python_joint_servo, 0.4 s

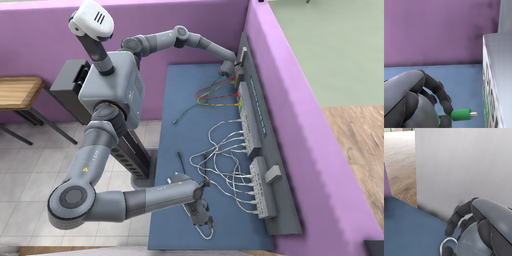R joints 91 111 -121 118 -135 55 -39, 444 -482 143, 40 11 -91, 9 -99 -8, 6, tips 17 31 108, 25 62 109, 6 44 75, -13 40 66. L joints 69 55 -92 53 -119 77 -29, 636 467 71, 36 17 -92, 49 -87 2, 0, tips 15 -36 108, 24 -51 110, 6 -44 64, -14 -43 58. Torso joints 757. Base. Camera 403 -569 984, -3 53 -85, 100 -1 -4
right.servo_j([1.589, 1.932, -2.111, 2.068, -2.362, 0.961, -0.673])
right.gripper.move(0.006)
right.move_thumb(0.017, 0.031, 0.108)
right.move_index(0.025, 0.062, 0.109)
right.move_middle(0.006, 0.044, 0.075)
right.move_ring(-0.013, 0.040, 0.066)
left.servo_j([1.197, 0.965, -1.600, 0.924, -2.073, 1.340, -0.513])
left.gripper.move(0.000)
left.move_thumb(0.015, -0.036, 0.108)
left.move_index(0.024, -0.051, 0.110)
left.move_middle(0.006, -0.044, 0.064)
left.move_ring(-0.014, -0.043, 0.058)
torso.move(0.757)
base.move(0.000, 0.000, 0.000)

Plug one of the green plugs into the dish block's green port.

right.move_thumb(0.017, 0.030, 0.108)
right.move_index(0.025, 0.063, 0.109)
right.move_middle(0.006, 0.044, 0.074)
left.servo_j([1.187, 0.928, -1.598, 0.855, -2.067, 1.311, -0.603])
left.move_thumb(0.018, -0.044, 0.104)
left.move_index(0.024, -0.044, 0.105)
left.move_ring(-0.013, -0.042, 0.058)
